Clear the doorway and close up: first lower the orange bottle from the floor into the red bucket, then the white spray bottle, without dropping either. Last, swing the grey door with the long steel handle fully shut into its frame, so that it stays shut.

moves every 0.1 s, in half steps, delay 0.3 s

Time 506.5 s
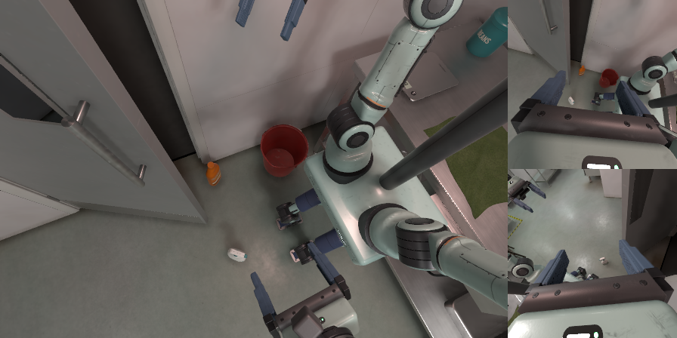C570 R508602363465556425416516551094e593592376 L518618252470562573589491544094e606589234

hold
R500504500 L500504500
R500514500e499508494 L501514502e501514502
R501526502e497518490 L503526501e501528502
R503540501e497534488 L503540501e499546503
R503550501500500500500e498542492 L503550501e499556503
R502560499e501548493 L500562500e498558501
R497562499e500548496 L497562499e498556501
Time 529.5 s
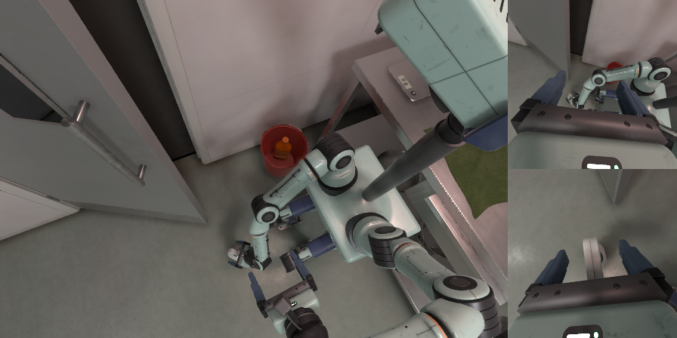C570 R489856272444581520533500594094e520747304 L518664252470562573589491544094e606637234

R500500500500500500460
R500500500500500500472
hold
hold
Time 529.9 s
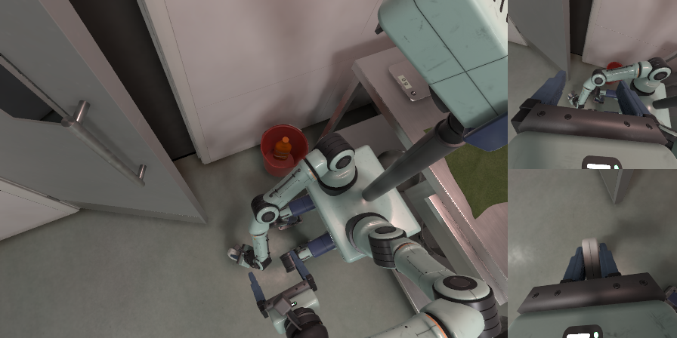C570 R489856272444581519533500595028e520747304 L518664252470562573589491544094e606637234

R499480503
R500456509
R495424522500508500500
R492402539498516501500e442414531
R496386560501526502500e439406543
R498384577501534502500e441406553
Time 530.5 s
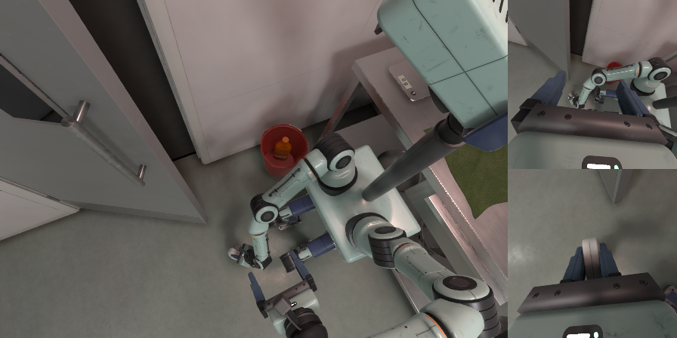C570 R489854273445581519532499595028e519745304 L517664252470562573589491544094e606637234

R501388589501540502500
R503398597501544502500
R506406599501546502500
R510414598501548502500
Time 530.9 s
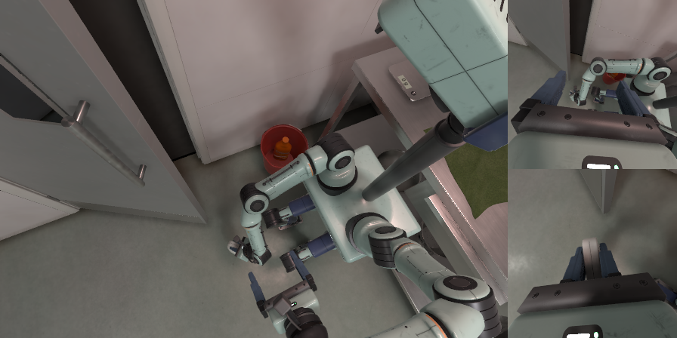C570 R489837281448581526544500590028e509730311 L517664252470562573589491544094e606637234

R515420595501548502500
R516426592501548502500
R518432591501548502500e485446565
R521436588501548502500
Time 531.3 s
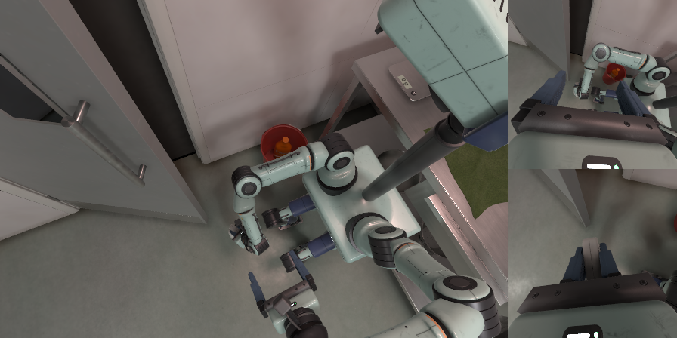C570 R490821298456581539566500575028e502716321 L517664252470562573589491544094e606637234

R525442588501546502500
R527444587501546502500
R530448583500546500500 L502500499
R531450583500546500500
